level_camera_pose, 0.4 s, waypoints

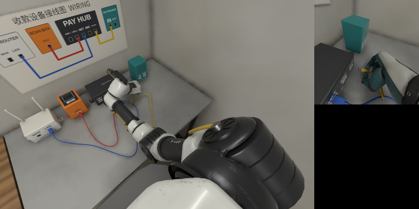R -154 630 587, -29 90 31, 75 2 66, 1, tips 19 35 107, 19 56 108, 7 45 62, -10 43 56, -22 42 50. Base. Head -43 52. Camera 662, 1 79 61, 100 -1 0
R461658397471590531575502566001t500500500i500500500m500500500r500500500l500500500 B500500500 E500500

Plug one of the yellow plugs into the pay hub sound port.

R458659400470590531575501566001t500506497i501494497m500500501l501500501 E502499
